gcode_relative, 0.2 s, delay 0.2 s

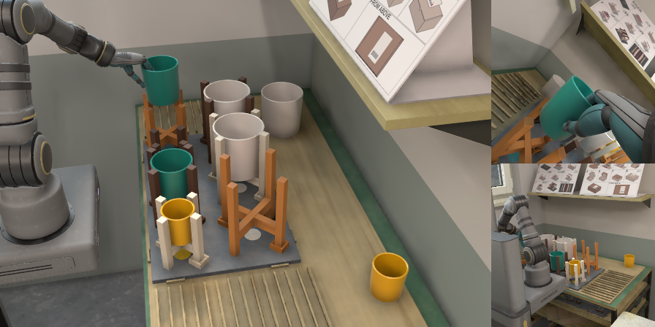R 316 385 248, 30 2 -95, 95 -2 30, 0, tips 13 34 105, 20 46 106, 6 47 105. Base. Camera 314 -929 929, 16 79 -59, 98 -21 -1

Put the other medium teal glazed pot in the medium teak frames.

G91 G1 X-0.1 Y0.2 Z-28.4
